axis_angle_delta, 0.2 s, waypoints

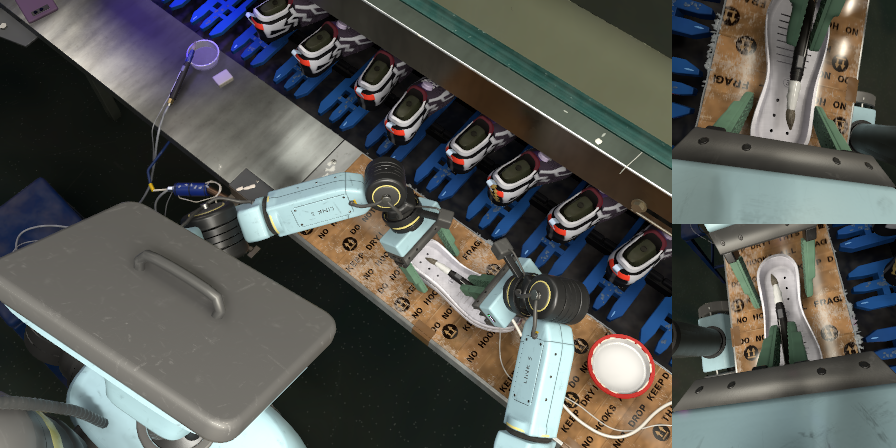R 502 -125 55, 1 64 -77, 100 -2 0, 12. L 507 -50 16, -2 -58 -82, -100 3 0, 82. Camera 14 -303 1322, 31 31 -90, 63 -77 -5

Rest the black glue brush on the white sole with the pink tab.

right position: -0.1 0.1 -1.4; rotation: 0.97 0.04 -0.25 0.1; gripper: 0.8
left position: 0.0 0.0 0.0; rotation: -0.59 0.58 -0.56 0.1
